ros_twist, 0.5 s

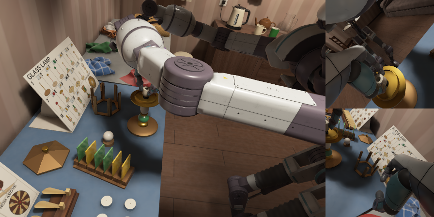R 775 -491 967, -4 3 -100, 71 70 0, 16, tips 24 33 134, 25 83 136, 9 54 93. L 660 -189 971, 0 -2 -100, 93 -38 0, 21, tips 22 -36 153, 34 -77 155, 9 -78 154. Base. Camera 618 587 1481, -4 -79 -61, -99 -5 14

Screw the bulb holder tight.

right_twist: {linear: {x: 0.000, y: 0.000, z: 0.000}, angular: {x: 0.00, y: 0.00, z: 0.00}}
right_gripper: {position: 0.016}
right_thumb: {thumb_x: 0.000, thumb_y: 0.000, thumb_z: 0.000}
right_index: {index_x: 0.000, index_y: 0.000, index_z: 0.000}
right_middle: {middle_x: 0.000, middle_y: 0.000, middle_z: 0.000}
left_twist: {linear: {x: -0.001, y: 0.001, z: 0.000}, angular: {x: 0.01, y: 0.01, z: -0.07}}
left_gripper: {position: 0.008}
left_thumb: {thumb_x: -0.001, thumb_y: 0.045, thumb_z: 0.016}
left_index: {index_x: 0.006, index_y: -0.022, index_z: 0.007}
left_middle: {middle_x: 0.001, middle_y: -0.019, middle_z: 0.009}
cmd_vel: {linear: {x: 0.000, y: 0.000}, angular: {z: 0.000}}
